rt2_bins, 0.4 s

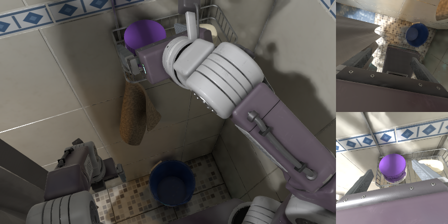R 433 -38 1268, 81 10 -58, 12 -99 0, 110. L 334 173 797, 0 0 -100, 0 -100 0, 110. Camera 73 57 1689, 43 -16 -89, -33 -94 0

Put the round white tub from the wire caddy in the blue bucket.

0 153 130 112 128 128 128 0 128 128 128 128 128 128 0
